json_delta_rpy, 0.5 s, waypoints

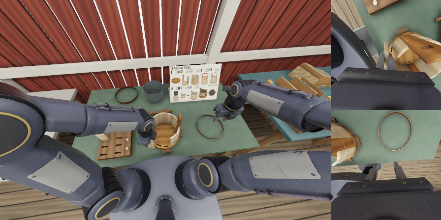R 297 -336 260, 0 0 -100, 0 -100 0, 45. L 261 50 185, 0 1 -100, 90 -43 0, 9. Base. Camera 43 -10 771, 57 -7 -82, -13 -99 0

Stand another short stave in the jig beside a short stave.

{"right": {"position": {"x": 0.4, "y": -0.6, "z": -0.3}, "rotation": {"roll": 0.0, "pitch": 0.1, "yaw": 0.0}}, "left": {"position": {"x": 5.2, "y": -43.2, "z": -19.8}, "rotation": {"roll": -0.3, "pitch": 0.0, "yaw": -4.4}, "grip": 0.00}}
